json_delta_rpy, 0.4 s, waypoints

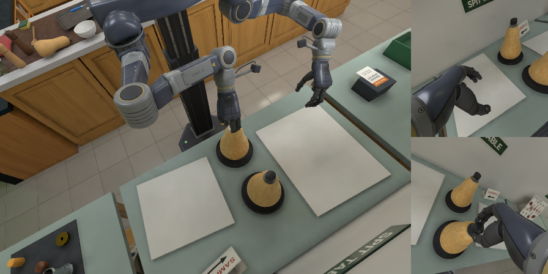R 416 -1 245, 0 0 -100, 93 -38 0, 26, tips 15 26 124, 24 67 126, 6 67 125, -10 43 56, -22 42 51. L 440 309 217, -7 -35 -93, -98 18 0, 70, tips 15 -5 124, 24 -89 125, 6 -89 125, -10 -40 66, -21 -39 60. Base. Camera 757 -198 866, -48 11 -87, 45 88 -14

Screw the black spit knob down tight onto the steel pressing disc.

{"right": {"position": {"x": 0.0, "y": -0.2, "z": -0.3}, "rotation": {"roll": -0.1, "pitch": 0.4, "yaw": -0.1}, "grip": 0.35, "thumb": {"thumb_x": 0.9, "thumb_y": -3.9, "thumb_z": 0.1}, "index": {"index_x": 0.2, "index_y": 4.5, "index_z": 0.1}, "middle": {"middle_x": 0.0, "middle_y": 4.5, "middle_z": 0.1}, "ring": {"ring_x": -0.1, "ring_y": 0.3, "ring_z": -0.2}, "little": {"little_x": 0.4, "little_y": 0.0, "little_z": 0.0}}, "left": {"position": {"x": 0.0, "y": -0.6, "z": 0.2}, "grip": 0.72, "thumb": {"thumb_x": 0.0, "thumb_y": 0.4, "thumb_z": 0.0}, "index": {"index_x": 0.0, "index_y": 0.6, "index_z": 0.0}, "ring": {"ring_x": 0.0, "ring_y": 0.0, "ring_z": 0.1}, "little": {"little_x": 0.1, "little_y": -0.6, "little_z": -0.2}}, "base": {"forward": -0.1, "left": 0.1, "turn_left": 0.0}}
